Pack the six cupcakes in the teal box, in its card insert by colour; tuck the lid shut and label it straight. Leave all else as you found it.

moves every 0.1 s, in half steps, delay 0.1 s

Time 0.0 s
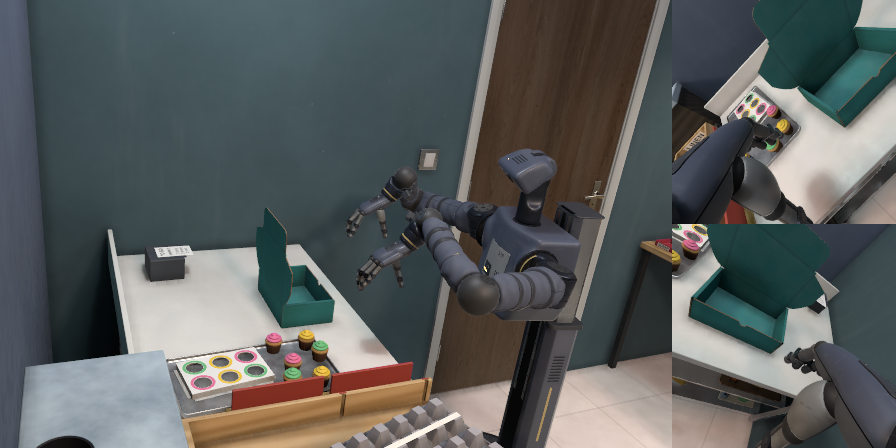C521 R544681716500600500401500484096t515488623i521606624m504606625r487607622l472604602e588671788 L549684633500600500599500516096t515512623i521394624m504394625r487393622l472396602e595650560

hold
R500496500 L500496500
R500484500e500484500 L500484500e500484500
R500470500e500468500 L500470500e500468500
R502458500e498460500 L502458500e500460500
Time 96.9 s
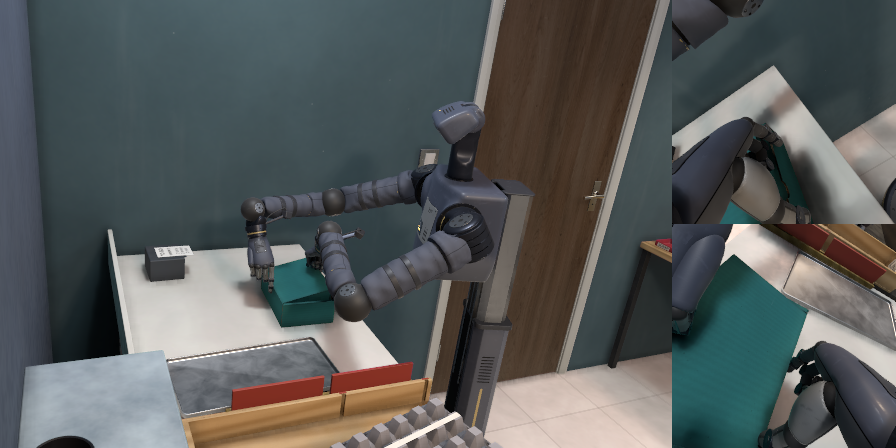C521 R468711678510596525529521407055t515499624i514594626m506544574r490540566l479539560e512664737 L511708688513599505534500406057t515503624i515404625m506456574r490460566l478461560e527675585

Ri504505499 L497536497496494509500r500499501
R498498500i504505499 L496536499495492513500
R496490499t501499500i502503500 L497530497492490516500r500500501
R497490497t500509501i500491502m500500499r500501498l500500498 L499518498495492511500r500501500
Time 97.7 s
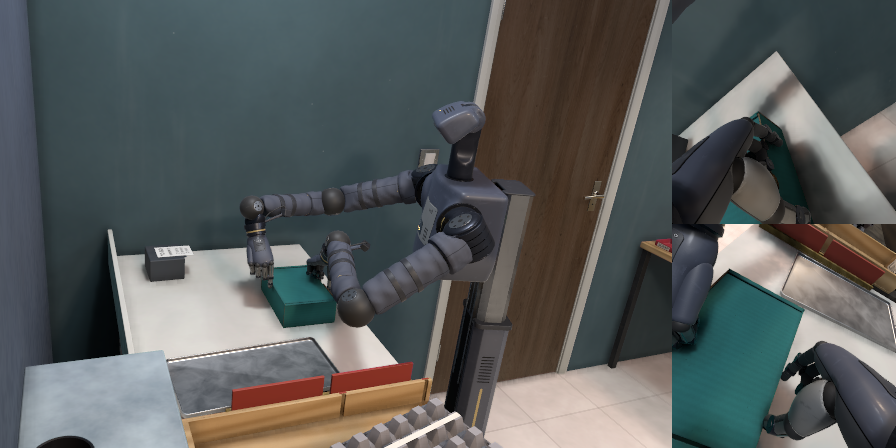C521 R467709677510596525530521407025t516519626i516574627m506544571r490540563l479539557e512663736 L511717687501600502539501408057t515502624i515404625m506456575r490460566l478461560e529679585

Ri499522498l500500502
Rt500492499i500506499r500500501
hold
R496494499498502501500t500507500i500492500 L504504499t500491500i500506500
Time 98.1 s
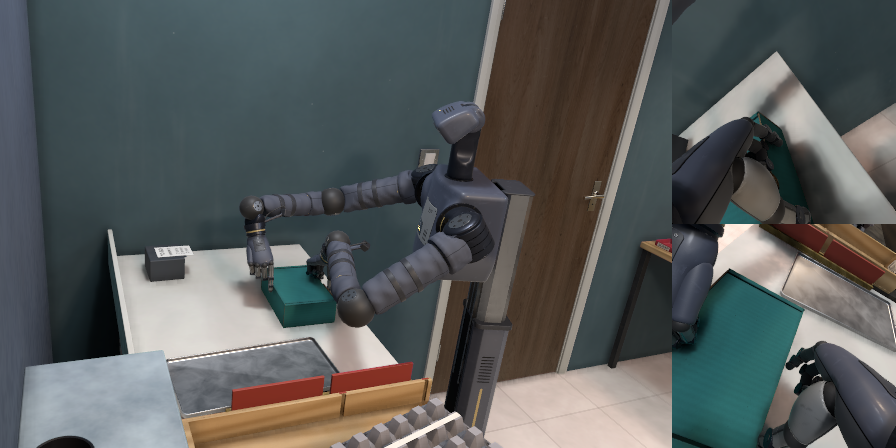C521 R467709677510596525530521407057t515498624i515597625m506544575r490540566l479539559e512663736 L511717687501600502539501408057t515502624i515404625m506456574r490460566l478461560e529679585

R486480498493506502500t500513500i500487500 L508498502t500486500i500512500
R472474505486514507500t500512500i500487500 L516486504t500486500i500511500m500501500
R457482522472528513500t500511500i500487500 L523472506500498500500t500488500i500511500
R448494540463536517500t500511500i500487500 L523464498502494500500t500489500i500512500
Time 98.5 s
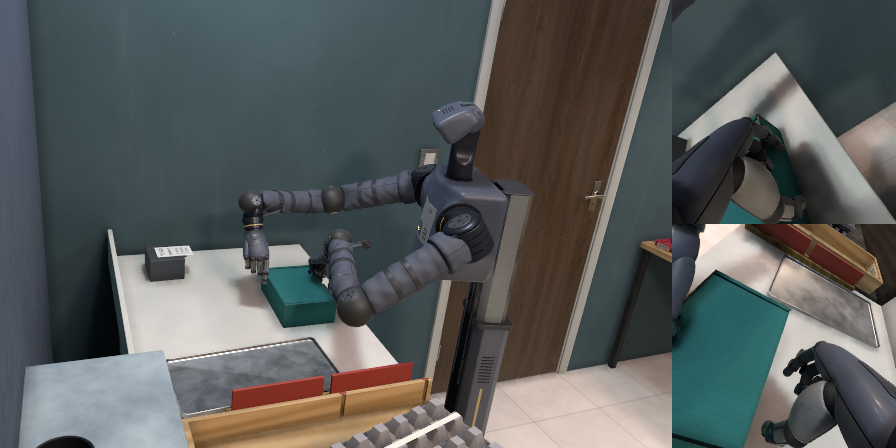C521 R463706677508598516521514403039t515510624i515584625m506544575r490540566l479539559e512663738 L513715688501600501540501408037t515488624i515415625m506456574r490460566l478461560e529679586

R440504557458540520500t500510500i500488500 L516460477504490499500t500490500i500512500
R435510562458540520500t500509500i500489500 L503462455504486499500t500499500i500504500
R430514563460542521500t500509500i500495500e541532548 L490470444502484500500t500498500i501504499m500500499r500500499l500500498
R431514561462542521500t500502500i500496500 L478476441500484500500t500498500i500504500m500499500r500500501l501500500
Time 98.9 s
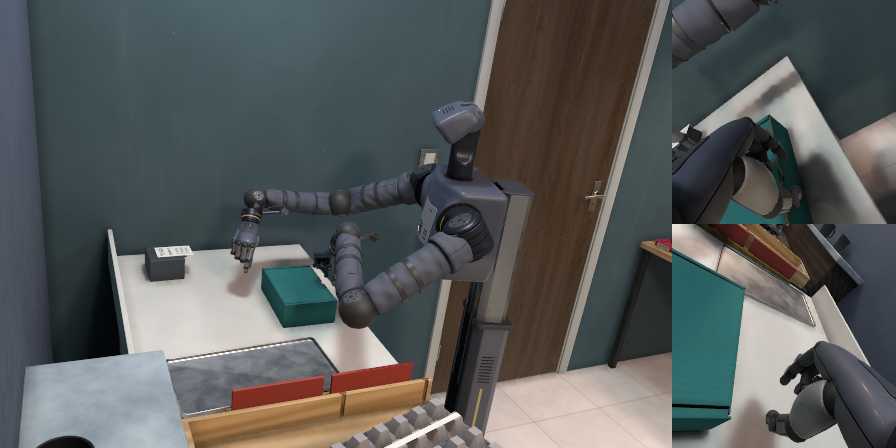C521 R448706689494599484491484402020t515522624i515569625m506544574r490540566l479539559e520669751 L515706682501600504548503412023t515480624i515426626m506457574r490460566l478461560e530677581

R434512564462542521500t500503500 L469478445500482500500r500500501
R437514562464542522500t501506499i501493499m500500499 L462482447498482500500t500501500i500499500m500500501l500500501
R439512561465544524500t500501500i500499500m500499500 L460484448496482499500t500496499i500504499m500500499r500500498l500500499
R442510557465546522500t501507498i501493498m500500499r500500499 L458486446496482499500t500501500i500501500m500500501r500500499l500500499
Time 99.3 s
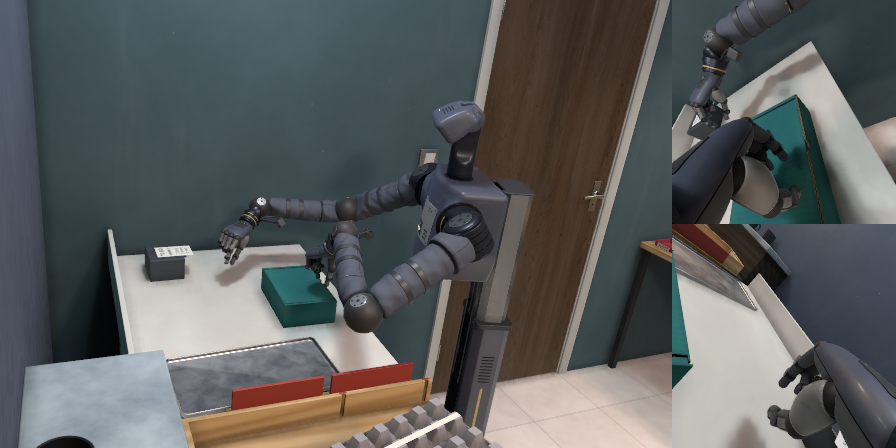C521 R433709701470588463467454418012t515528624i516565625m506544574r490540566l479539559e528677756 L508702669500600504559503419021t515478624i515429625m506456574r490460567l479461560e533674571

R444510556466546520500t500499500i500502500m500500501r499500500 L460486446498480500500t500496500i500505500m500500499r500500498
R445508552468548521500i499502501 L462486447498480501500m500500497r500499498l500499498
R446508550468550519500i499504501 L462486447496482501500i500504499r500500497
R449506547468550519500 L463486449498482500500t500501500i500498500m500500502r500500502l500500501
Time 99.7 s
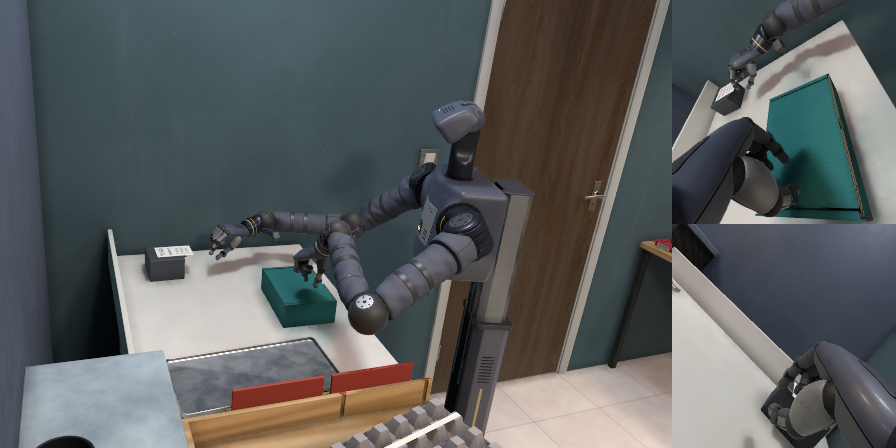C521 R419710714443571458451430448012t515528624i515566625m506543575r490540566l479539559e534687753 L499699657500600502570501429015t515475624i515434625m507456572r490459564l479460558e535671564

R453506540468550519500 L470488457498484500500t500501500m500500502r500500502e506480475
R458506528471546517500 L476490463498488501500m500500502r500500502
R468504511476538512500 L482492473498492501500m500500501r500500501
R480500499483528508500 L490496483500496500500
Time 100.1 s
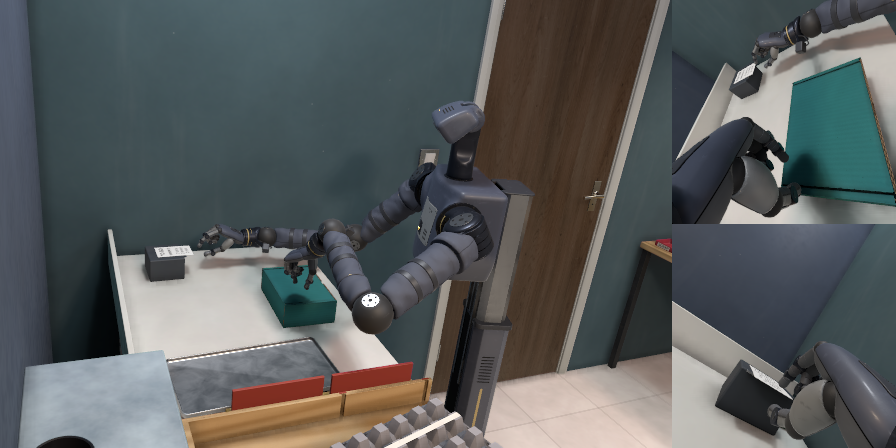C521 R409711723422554468448416484013t515527624i515566625m506544575r490540566l479539559e535694739 L493696648500600500577500437016t515475624i515432625m507457573r490460566l478461559e537667558

R491500496492514506500 L496498493
hold
hold
hold
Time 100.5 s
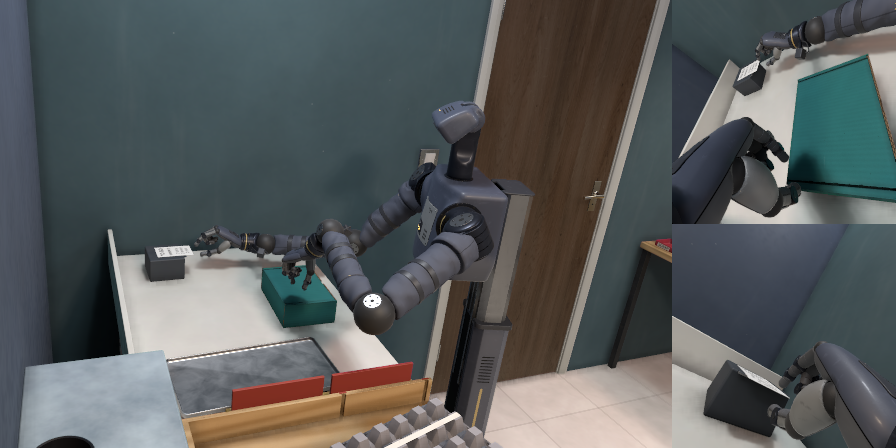C521 R407711723418550472450414494013t515527624i515566625m506544575r490540566l479539559e534696730 L492696647500600500578500438016t515475624i515431625m507457574r490460566l478461559e537666557

hold
hold
R499498496
L502498500
